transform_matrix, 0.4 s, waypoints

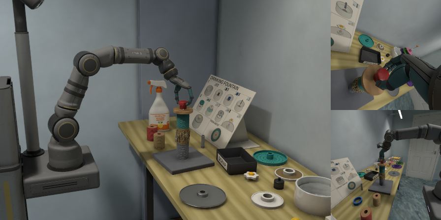R 558 -6 275, -1 0 -100, 71 -70 -1, 33, tips 13 17 104, 17 62 105, 3 62 105. Base. Camera -48 -1522 722, 31 91 -28, 94 -33 0
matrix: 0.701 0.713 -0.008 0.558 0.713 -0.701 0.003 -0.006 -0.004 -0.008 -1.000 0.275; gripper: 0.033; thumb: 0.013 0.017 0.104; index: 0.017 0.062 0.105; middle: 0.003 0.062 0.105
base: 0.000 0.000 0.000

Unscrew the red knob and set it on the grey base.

matrix: -0.220 0.976 0.000 0.558 0.975 0.220 -0.007 -0.006 -0.007 -0.001 -1.000 0.276; gripper: 0.018; thumb: 0.013 0.032 0.101; index: 0.018 0.052 0.103; middle: 0.004 0.057 0.104
